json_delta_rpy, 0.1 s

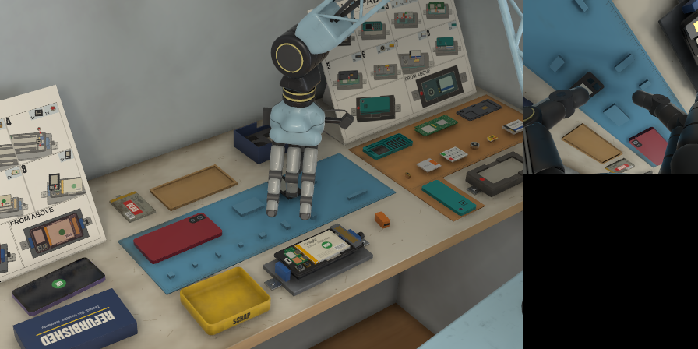R 683 -50 918, 0 0 -100, -65 76 1, 58, tips 0 -42 166, 30 123 158, 0 40 168, -30 122 159. Camera -302 940 1872, 61 -56 -56, -67 -74 1

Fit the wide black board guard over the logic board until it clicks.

{"arm": {"position": {"x": 10.1, "y": -5.0, "z": -2.1}, "rotation": {"roll": 0.0, "pitch": 0.4, "yaw": 9.0}}}
